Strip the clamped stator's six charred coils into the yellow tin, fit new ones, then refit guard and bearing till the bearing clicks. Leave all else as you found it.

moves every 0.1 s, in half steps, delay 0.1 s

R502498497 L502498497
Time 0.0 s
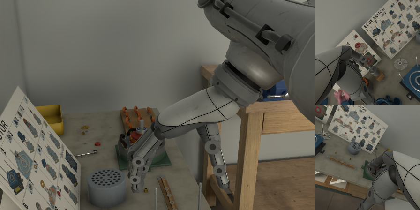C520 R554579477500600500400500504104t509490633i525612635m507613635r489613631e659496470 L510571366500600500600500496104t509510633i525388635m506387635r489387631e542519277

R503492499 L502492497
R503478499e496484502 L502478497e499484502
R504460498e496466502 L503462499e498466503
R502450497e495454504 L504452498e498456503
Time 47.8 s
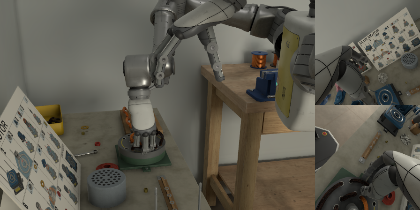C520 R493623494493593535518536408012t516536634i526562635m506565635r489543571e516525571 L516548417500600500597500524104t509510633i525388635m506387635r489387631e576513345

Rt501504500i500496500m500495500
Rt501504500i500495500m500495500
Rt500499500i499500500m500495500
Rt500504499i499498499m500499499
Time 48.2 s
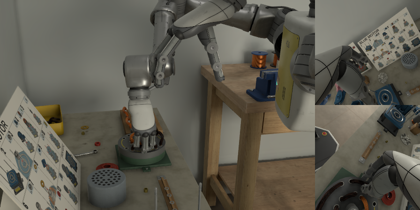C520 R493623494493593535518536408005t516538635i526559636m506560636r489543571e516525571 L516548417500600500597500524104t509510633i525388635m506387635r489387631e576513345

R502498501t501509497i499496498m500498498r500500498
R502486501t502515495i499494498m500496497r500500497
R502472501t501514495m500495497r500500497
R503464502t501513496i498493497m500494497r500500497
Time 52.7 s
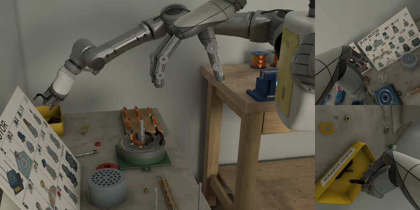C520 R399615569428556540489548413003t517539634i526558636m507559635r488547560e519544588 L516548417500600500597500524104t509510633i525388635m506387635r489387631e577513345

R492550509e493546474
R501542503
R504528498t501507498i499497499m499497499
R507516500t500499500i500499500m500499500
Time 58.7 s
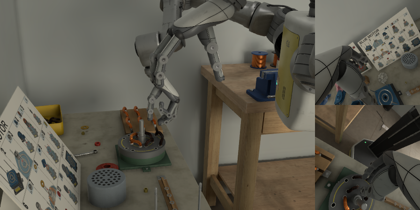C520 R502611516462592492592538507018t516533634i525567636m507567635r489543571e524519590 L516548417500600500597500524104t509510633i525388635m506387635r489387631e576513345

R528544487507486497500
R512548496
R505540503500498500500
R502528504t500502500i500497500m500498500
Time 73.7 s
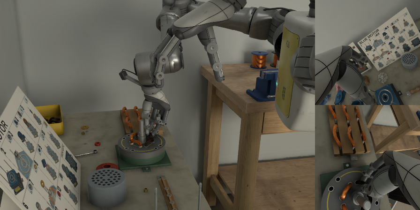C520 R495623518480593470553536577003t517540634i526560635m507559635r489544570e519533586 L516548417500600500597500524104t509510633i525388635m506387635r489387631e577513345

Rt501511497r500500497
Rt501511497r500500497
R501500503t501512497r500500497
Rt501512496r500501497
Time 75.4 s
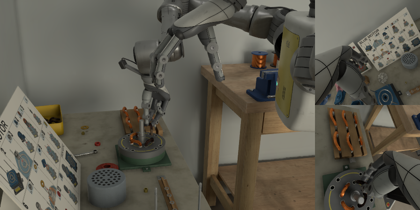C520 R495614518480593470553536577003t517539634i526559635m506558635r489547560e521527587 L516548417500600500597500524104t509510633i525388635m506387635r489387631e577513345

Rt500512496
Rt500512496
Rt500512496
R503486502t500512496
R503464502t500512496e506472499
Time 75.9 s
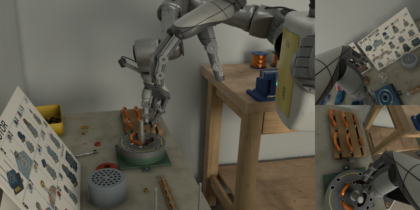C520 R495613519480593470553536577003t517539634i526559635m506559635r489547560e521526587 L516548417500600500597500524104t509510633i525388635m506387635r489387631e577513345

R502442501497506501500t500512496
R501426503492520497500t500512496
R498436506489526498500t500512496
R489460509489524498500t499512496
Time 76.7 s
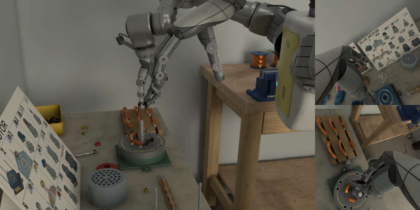C520 R491597521473590467570542558003t517539634i526559635m506558635r489547560e526518593 L515548417500600500597500524104t509510633i525388635m506387635r489387631e577513345

R470504521490518501500t499512496e506508516
R467506521492518502500t499512496
R467504521492520502500t499512496
R470504521492520502500t499512496
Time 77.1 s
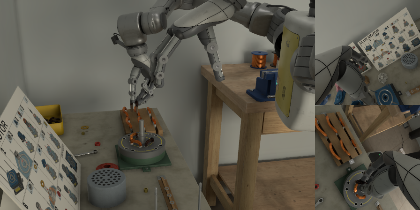C520 R484598525468588465577545545003t517539634i526559635m506558635r489547560e527520597 L516548417500600500597500524104t509510633i525388635m506387635r489387631e577513345

R470504521492520502500t499512496
R470504521492520502500t499512496m500496498
R470504521491520503500t499512496
R471504519492518504500t499512496
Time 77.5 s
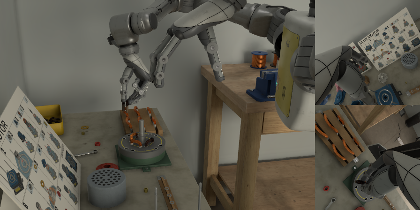C520 R476599528463586465582548530003t517539634i526559635m507559635r489547560e528523600 L516548417500600500597500524104t509510633i525388635m506387635r489387631e577513345

R471506519492518504500t499512496
R471506519493520503500t499512496e503508507
R470504521492520502500t499512496
R471504519492520504500t498512496
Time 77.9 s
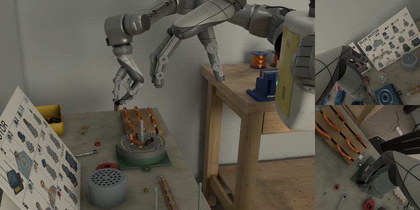C520 R469601532456583467585551516003t517539634i526559635m507559635r489547560e529525602 L516548417500600500597500524104t509510633i525388635m506387635r489387631e577513345

R471504519492520504500t498512496
R471504519492518504500t498512496
R471504519492518504500t498512496
R470504521492520504500t498512496
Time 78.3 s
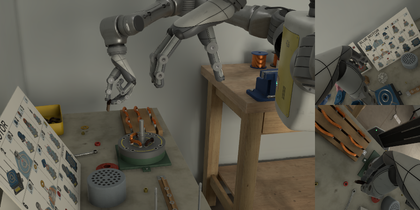C520 R462602536450580468585553501003t517539634i526559635m507559635r489547560e530528604 L516548417500600500597500524104t509510633i525388635m506387635r489387631e577513345

R470504521494520506500t498512496e501506503
R469504518493520507500t498512496
R470504516493518507500t498512496
R471506519492520504500t498512496
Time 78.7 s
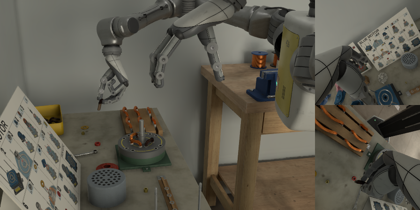C520 R455603540442577472582556486003t517539634i526559635m507559635r489547560e530529605 L516548417500600500597500524104t509510633i525388635m506387635r489387631e577513345

R471504519494520506500t498512496
R471506519493520507500t498512496
R472504517493518507500t498512496
R472504517493518507500t498512496
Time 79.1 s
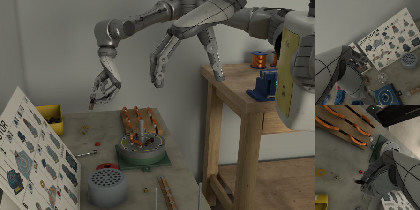C520 R448604544436573477576558472003t517539634i526559635m507559635r489547560e531532606 L516548417500600500597500524104t509510633i525388635m506387635r489387631e577513345

R469504518496520507500t498512496e498504496
R469506518496520507500t498512496
R470504516495520508500t498512496
R472504517493520507500t498512496
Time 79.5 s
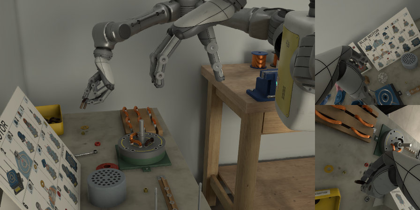C520 R441606548430570484569560460003t517539634i526559635m507559635r489547560e530534606 L516548417500600500597500524104t509510633i525388635m506387635r489387631e577513345

R471504519495518508500t498512496
R469504518495518508500t498512496
R470504516496520507500t498512496
R469504518496520507500t498512496m500496499
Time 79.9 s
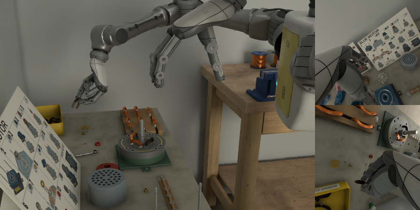C520 R434607552425566492560561448003t517539634i526559635m507559635r489547560e530536606 L516548417500600500597500524104t509510633i525388635m506387635r489387631e577513345

R470504516496520509500t497512496
R472504517496520509500t497512496e494504491
R472504517496518509500t497512496
R470504516496518509500t497512496
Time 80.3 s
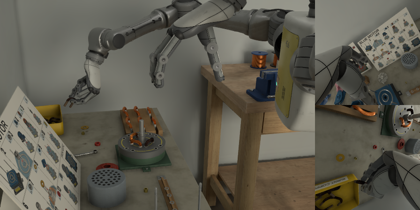C520 R427608556421561501548563439003t517540634i526559635m507559636r489547560e529538605 L516548417500600500597500524104t509510633i525388635m506387635r489387631e577513345

R470504516497520508500t497512496
R470506516497520508500t497512496m499495498
R470504516496520509500t497512496
R470506516498518511500t497512496
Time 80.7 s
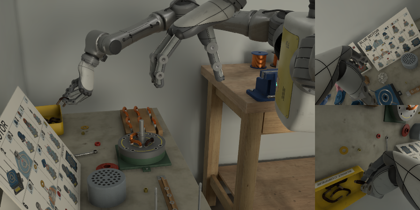C520 R419609559419557511535564431003t517540634i526559635m507559636r489547560e527539603 L516548417500600500597500524104t509510633i525388635m506387635r489387631e577513345

R469504518499520509500t497512496
R470504516499520509500t497512496
R468504515499520509500t497512496
R470504516499518509500t497512496e487512477
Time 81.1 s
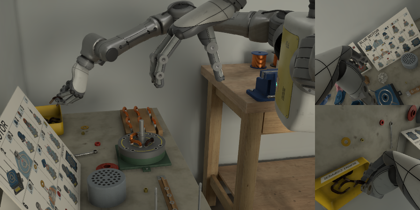C520 R412610563418553522521564427003t517539634i526559635m506559636r489547560e525542600 L516548417500600500597500524104t509510633i525388635m506387635r489387631e577513345

R470506516499518509500t497512496e486510474
R468504515500520512500t497512496
R468506515501520510500t497512496
R470504516501520510500t497512496
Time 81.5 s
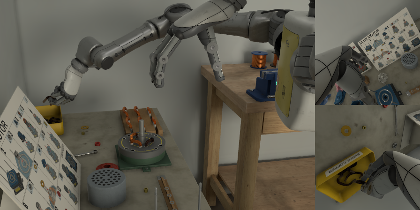C520 R405612567419548533507565424003t517539634i526559635m506559636r489547560e523544595 L516548417500600500597500524104t509510633i525388635m506387635r489387631e577513345

R468504515501520510500t497512496
R469506518501520510500t497512496
R467512517501522510500t497512496
R462524518501530513500t497512496
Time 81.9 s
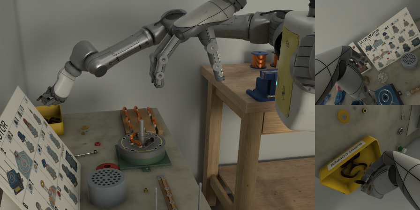C520 R398613571422543545492565424003t517539634i526559635m506559636r489547560e520549589 L516548417500600500597500524104t509510633i525388635m506387635r489387631e577513345

R467536514503528514500t496512496
R483546508502518511500t496512496
R498544503t496512496
R505540503t496512496
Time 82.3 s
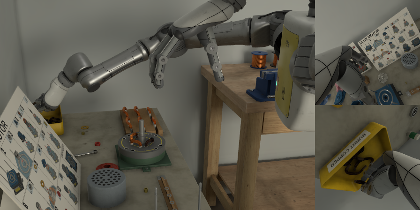C520 R392621574427537558475564428003t517539634i526559635m506559636r489547560e516559578 L515548417500600500597500524104t509510633i525388635m506387635r489387631e577513345

R505526503t498506498i499497499m500498499
R504514501t500501500i500499500m500499500
Rt500499500i500501500m500501500
hold
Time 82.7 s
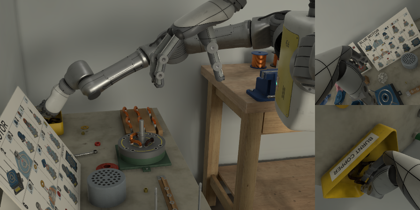C520 R392626574427536558475565428005t516538634i526560636m507559636r489547560e516564575 L516548417500600500597500524104t509510633i525388635m506387635r489387631e577513345

Rt500500499i500501500m500501500
Rt500499500i500502500m500502500
R506498502t499495500i500505500m500505500
Rt499493500i500507500m500508499r500498505
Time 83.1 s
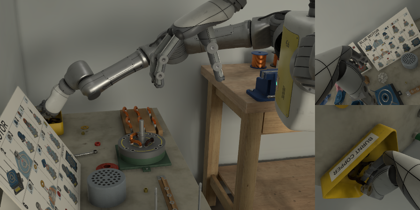C520 R392626574427536558475565428008t516537634i526562636m507561636r489547560e516565575 L516548417500600500597500524104t509510633i525388635m506387635r489387631e577513345

Rt499496500i500506500
Rt500499500r500499506
Rr500499506
R507496500r500499505
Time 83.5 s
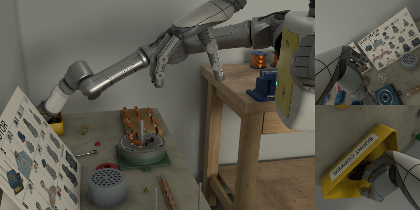C520 R392626574427536558475565428020t516532634i526568635m507569635r489545566e516565575 L516548417500600500597500524104t509510633i525388635m506387635r489387631e577513345

Rr500499504
hold
hold
R511478498501498496500t500502500i500499500m500499500
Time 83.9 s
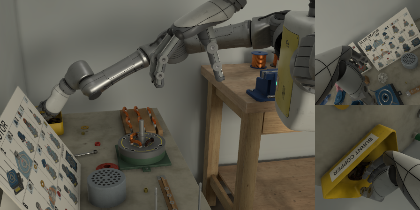C520 R392626574427536558475565428020t516532634i526568635m507569635r489544571e516564576 L516548417500600500597500524104t509510633i525388635m506387635r489387631e577513345

R522460493498494492500t500506499i499497499m500497499r500500498
R550456475495490485500t500501500i500499500m500499500r500499500e508440553
R580466459496486481500e515436568
R595472447495484478500r500500501e520434561
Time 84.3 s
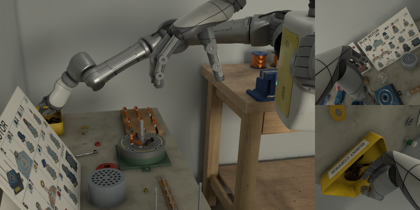C520 R399620570427542554483565426015t516535634i526567635m507567635r489543571e518557583 L515548417500600500597500524104t509510633i525388635m506387635r489387631e577513345

R598476445495484475500e517442547
R597478444496484473500
R597480444496484473500
R595478443496484473500
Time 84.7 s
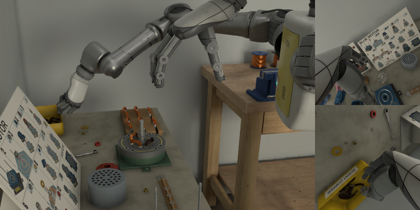C520 R418615557429555544503564424017t516534634i526567635m507567635r489544571e522544595 L516548417500600500597500524104t509510633i525388635m506387635r489387631e577513345

R597478444499482473500
R597480444499482473500e507460504
R597480444499484473500e504460498
R595478443500484474500e502464494
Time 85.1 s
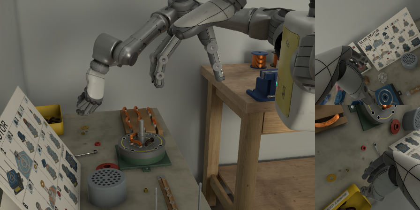C520 R438612544435568534524561424017t516534634i526567635m507567635r489544571e525535599 L516548417500600500597500524104t509510633i525388635m506387635r489387631e577513345

R595478443500484474500e499470490
R595480443500484474500e497474486
R595480443500484474500e495476482
R595480443501484472500
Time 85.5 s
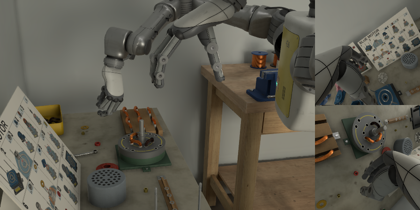C520 R457608532443578527542556429017t516534634i526567635m507567635r489544571e526528598 L516548417500600500597500524104t509510633i525388635m506387635r489387631e577513345

R595478443503484473500
R596482441503484473500
R594482440503482473500e488484468
R596488441503482473500e485486461
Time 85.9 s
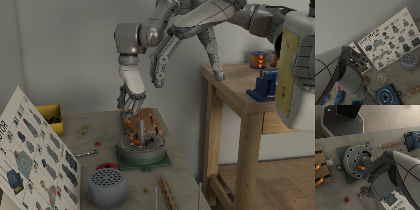C520 R477604519455586522560548436017t516534634i526567635m507567635r489544571e525524594 L516548417500600500597500524104t509510633i525388635m506387635r489387631e577513345

R593494442505484474500e481496456
R581510450505486477500e478512454
R563530462504486479500e477524459
R538550479503490485500e481534471
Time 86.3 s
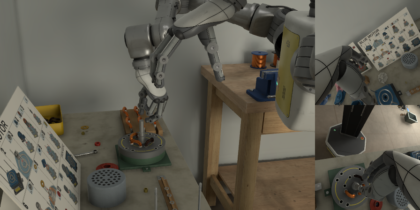C520 R494605507467592521574539445017t516534634i526567635m507567635r489544571e521522586 L516548417500600500597500524104t509510633i525388635m506387635r489387631e577513345

R514562493e485542483
R504562501e489540491
R503554502
R504540501
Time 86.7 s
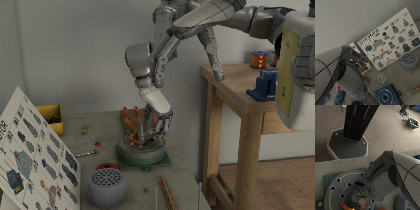C520 R497617505471593521577536448017t516534634i526567635m507567635r489544571e518530582 L515548417500600500597500524104t509510633i525388635m506387635r489387631e576513345

R504528501t500501500i500498500m500499500
R502514501t501505500i500495500m500495500
R501506503i500495500
Rt501504500i500494500m500495500
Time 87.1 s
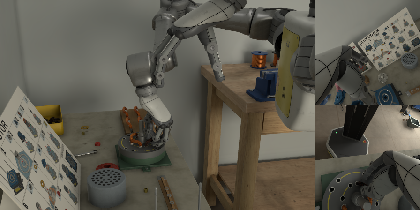C520 R497623505471593521577536448012t516537634i526564636m507564635r489544571e517534581 L516548417500600500597500524104t509510633i525388635m506387635r489387631e577513345

Rt501504500i500494500m500495500
R503498502t500499500i500494500m500495500
Ri499499500m500495500
Rt501506498i499498499m500499499
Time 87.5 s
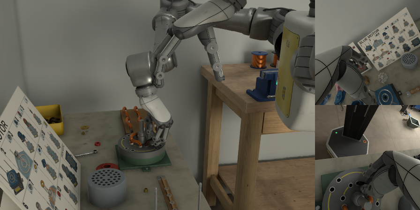C520 R497623505471593521577536448006t516537635i526558636m507559636r489544571e517534581 L516548417500600500597500524104t509510633i525388635m506387635r489387631e577513345

R502496501t502513496i499497498m500499498r500500497
R502486501t502516495i499494497m500497497
R502472501t501513496m500495497r500500497
R504464501t501512496i498493497r500500497
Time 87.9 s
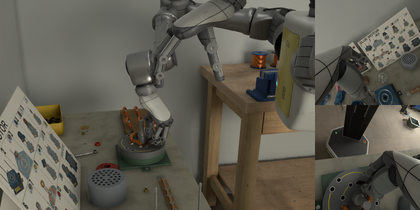C520 R497621505471593521577536448003t517540634i526559635m507560635r489544569e517534581 L515548417500600500597500524104t509510633i525388635m506387635r489387631e577513345

R504464501t501512497r500500497
R503466502t501512497i498493498r500500497
R502472501t501512496r500501497
R502482501t501512496m499495498r500501497
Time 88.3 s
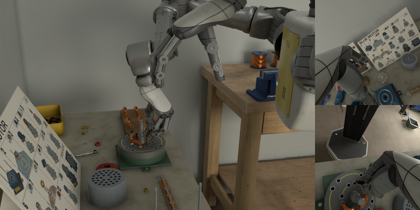C520 R498614505471593520577536448003t517540634i525559636m507560635r489544565e518530582 L516548417500600500597500524104t509510633i525388635m506387635r489387631e577513345

Rt501512496r500501497
Rt501512496
Rt501512496r500501498
Rt501512496
Rt501512496r500502499
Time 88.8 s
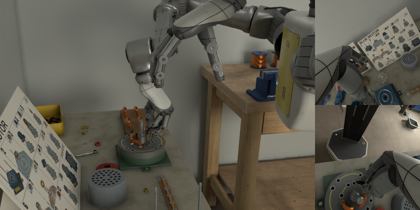C520 R497613505471593520577536448003t517540634i525559636m507560635r489546561e518529583 L516548417500600500597500524104t509510633i525388635m506387635r489387631e577513345

R501500503t501512496e499496497
R499500502t500512496
Rt500512496
Rt500512496
Rt500512496
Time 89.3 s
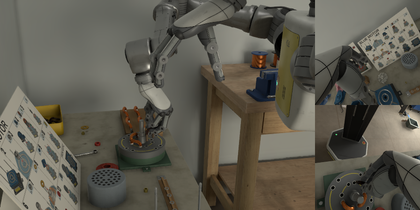C520 R497613505471593521577536448003t517540634i525559636m507560635r489547560e518528582 L516548417500600500597500524104t509510633i525388635m506387635r489387631e577512345

Rt500512496
R503484502t500512496
R503462502t500512496
R499440504496508502500t500512496
R496424507491520503500t500512496
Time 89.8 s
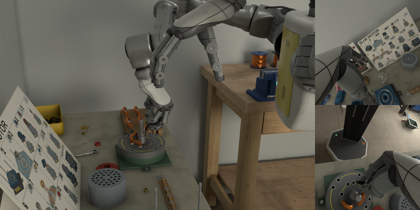C520 R497608505470593520577536447003t517540634i525559636m507560635r489547560e519526583 L515548417500600500597500524104t509510633i525388635m506387635r489387631e577512345

R480430516488528504500t500512496e523466534
R454456530487532506500t500512496e522482539
R434482543486534507500t500512496e519504541
R423498548486534507500t500512496e516516542
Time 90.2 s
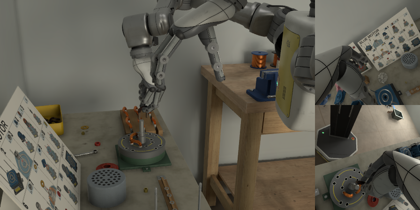C520 R490597509471594518563533430003t517540634i525559636m507560635r489547560e524520590 L516548417500600500597500524104t509510633i525388635m506387635r489387631e577513345

R419504550486534510500t500512496e514522538
R418508552488534511500t499512496e512520532
R419512550490534512500t499512496e510522525
R419514550488534514500t499512496e509520523
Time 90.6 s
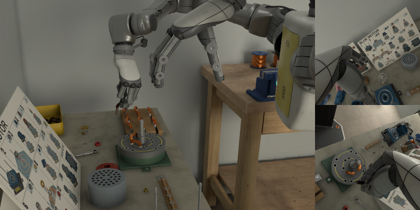C520 R473598520470594517541529414003t517540634i525559636m507560635r489547560e527523598 L515548417500600500597500524104t509510633i525388635m506387635r489387631e577513345

R419516550490534515500t499512496e507522519
R419514550490534515500t499512496e505522515
R419516550492534516500t499512496e500520507
R420516548493534517500t499512496
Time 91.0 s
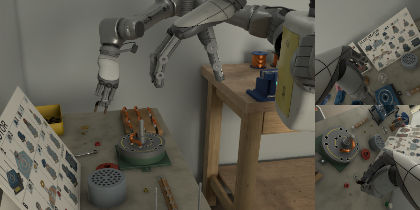C520 R455601530466592518516525404003t517540634i525559636m507560635r489547560e528527602 L516548417500600500597500524104t509510633i525388635m506387635r489387631e577513345

R420514548493534517500t499512496
R420514548495534518500t499512496
R420516548495534518500t499512496
R420516545497534519500t499512496e487522484
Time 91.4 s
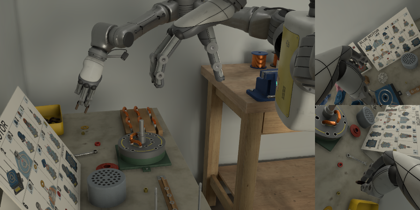C520 R438605541461589524489522403003t517540634i525559636m507560635r489547560e528532602 L516548417500600500597500524104t509510633i525388635m506387635r489387631e577513345

R420516545500534519500t499512496e482524476
R418514544500534519500t499512496e481526471
R420516545500534519500t499512496
R420516545501534520500t498512496
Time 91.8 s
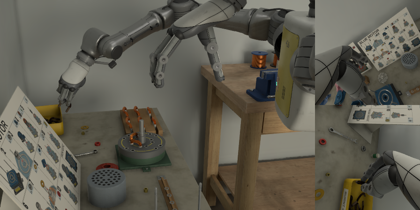C520 R421608551459585533463518409003t517540634i525559636m507560635r489547560e525536598 L516548417500600500597500524104t509510633i525388635m506387635r489387631e577513345

R418516544504534519500t498512496
R418518544504534519500t498512496
R423520540505534518500t498512496i499494498
R431528536507534519500t498512496
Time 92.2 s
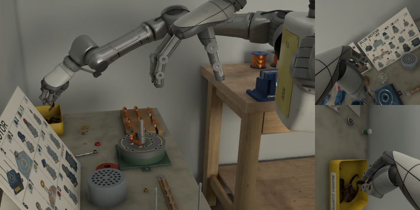C520 R403612562459579545439513422003t517540634i525559636m507560635r489547560e519545589 L516548417500600500597500524104t509510633i525388635m506387635r489387631e577513345

R450536525506526516500t498512496
R475546512505516511500t498512496
R493546503t498512496
R503542499t498512496
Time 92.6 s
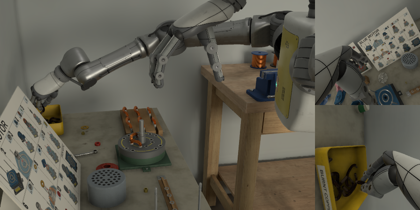C520 R394620567462575554426511433003t517540634i526559636m507560635r489547560e515557576 L515548417500600500597500524104t509510633i525388635m506387635r489387631e577513345

R503528499t499506498i499497499m500498499
R504516501t500499500i500499500m500499500
Ri500501500m500501500
R506498499
